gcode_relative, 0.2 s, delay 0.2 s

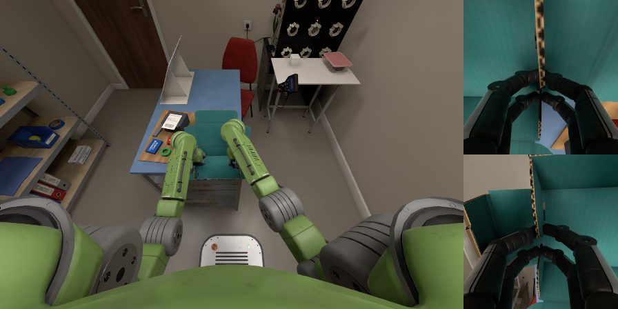R 486 -38 885, 1 -14 -99, -1 99 -14, 0, tips 18 -5 146, 18 9 146, -18 6 146, -18 -8 146. L 512 181 863, 25 -1 -97, 1 100 0, 0, tips 18 4 146, 18 -6 146, -18 -9 145, -18 8 145. Base. Head 0 57. Camera 99 1 1569, 54 0 -84, 0 -100 0

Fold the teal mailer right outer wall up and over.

T2 G91 G1 X0.0 Y0.0 Z0.0 A0.0 B0.0 C0.0 S12.1
T2 M100 (thumb) 0.8 11.6 1.1
T2 M100 (index) 0.0 -7.4 1.4
T2 M100 (middle) 0.0 -7.7 0.7
T2 M100 (ring) 0.0 8.8 1.5
